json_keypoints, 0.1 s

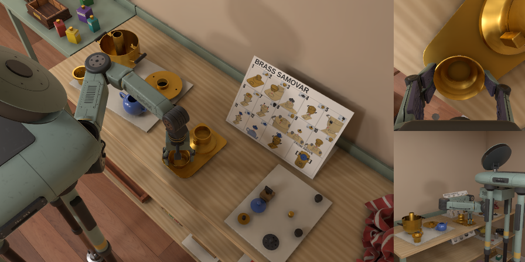R 516 -119 35, 0 -1 -100, 69 -72 0, 81. Base. Camera -11 -709 1311, 42 40 -81, 68 -74 -1
{"arm": {"points": [516.3, -117.9, 155.5, 481.5, -82.2, 35.3, 551.0, -155.0, 35.6]}, "base": [0.0, 0.0, 0.000]}

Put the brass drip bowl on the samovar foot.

{"arm": {"points": [516.3, -117.9, 155.3, 477.7, -78.1, 35.0, 555.0, -159.1, 35.6]}, "base": [-0.1, -0.1, 0.000]}
